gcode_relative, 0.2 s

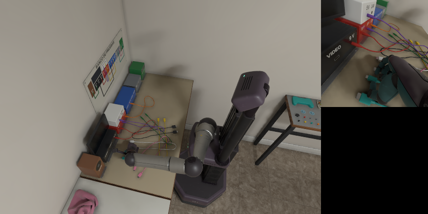R 555 207 3, 38 -2 -92, -1 -100 2, 11, tips 18 28 107, 18 64 106, 7 44 74, -10 40 66, -21 39 60. Base. Camera 196 730 1220, 14 -61 -78, -97 -23 0

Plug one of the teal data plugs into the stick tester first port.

G91 G1 X-0.7 Y0.6 Z2.7 A0.0 B0.0 C0.0 S4.1
M100 (thumb) 0.7 5.6 -0.5
M100 (index) 0.9 -6.0 0.0
